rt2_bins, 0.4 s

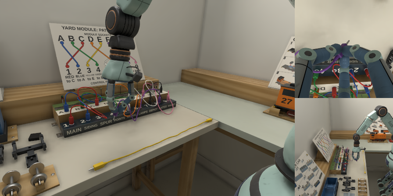R 420 131 115, -3 12 -99, 40 91 10, 4, tips 0 -13 146, 5 2 145, -10 7 146. Base. Camera -39 349 326, 76 -56 -33, -58 -81 4

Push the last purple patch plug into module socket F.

0 146 111 142 111 115 131 255 128 127 128 128 128 128 127 129 129 128 128 128
